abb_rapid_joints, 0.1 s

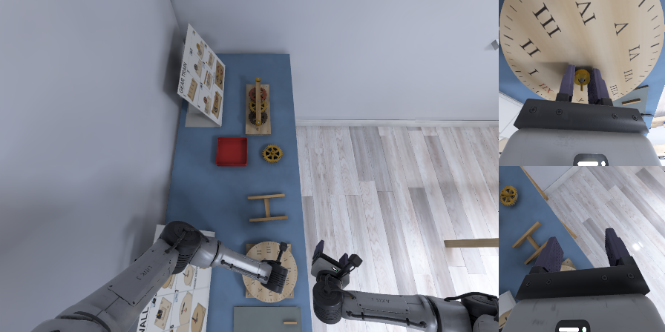R joints 6 51 -88 125 -36 -99 -61, 205 -267 234, 66 -38 -64, -50 -87 0, 71. L joints 32 -3 -122 76 31 -64 -105, 136 -81 54, 1 -1 -100, -60 -80 0, 25. Torso joints 701. Base. Head 0 69. Camera 216 0 984, 36 0 -93, 0 -100 0
T_ROB_R: MoveAbsJ [5.9,50.9,-88.0,125.5,-36.2,-99.3,-61.0], vmax, fine, tool0;
T_ROB_R: g_MoveTo 70.8;
T_ROB_L: MoveAbsJ [31.7,-2.9,-121.6,76.1,30.7,-64.0,-104.9], vmax, fine, tool0;
T_ROB_L: g_MoveTo 24.7;
Set_torso [700.7];
Set_base [0.0,0.0,0.0];
Set_head [0.0,68.8];

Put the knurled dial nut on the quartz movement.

T_ROB_L: MoveAbsJ [32.0,-3.3,-122.2,76.0,31.1,-64.0,-106.6], vmax, fine, tool0;
T_ROB_L: g_MoveTo 0.0;
Set_base [-0.2,0.0,0.0];
